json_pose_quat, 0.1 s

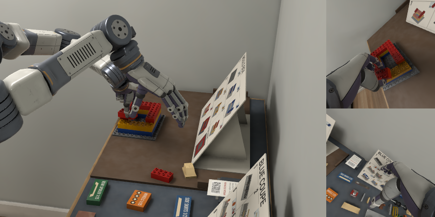R 621 -65 1223, 0 0 -100, 100 0 0, 96, tips 15 -12 123, 21 106 124, 4 106 125, -13 107 122, -28 104 102. L 433 431 961, 0 0 -100, -3 -100 0, 13, tips 14 -27 124, 23 -67 125, 6 -45 63, -10 -43 56, -22 -42 51. Base. Camera 788 -1029 1742, -14 88 -45, 99 17 2
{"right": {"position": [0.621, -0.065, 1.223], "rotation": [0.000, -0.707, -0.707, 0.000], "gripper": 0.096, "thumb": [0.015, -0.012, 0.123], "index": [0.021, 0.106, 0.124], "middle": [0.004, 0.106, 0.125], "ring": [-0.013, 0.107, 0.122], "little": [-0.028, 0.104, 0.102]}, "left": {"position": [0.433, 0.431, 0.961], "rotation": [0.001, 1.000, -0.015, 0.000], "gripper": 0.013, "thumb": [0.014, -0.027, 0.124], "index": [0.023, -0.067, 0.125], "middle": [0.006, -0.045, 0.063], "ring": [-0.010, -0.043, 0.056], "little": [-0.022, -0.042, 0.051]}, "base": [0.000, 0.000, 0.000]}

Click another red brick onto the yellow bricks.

{"left": {"rotation": [0.002, 1.000, -0.016, 0.000], "gripper": 0.000, "thumb": [0.018, -0.054, 0.115], "index": [0.020, -0.040, 0.115]}}
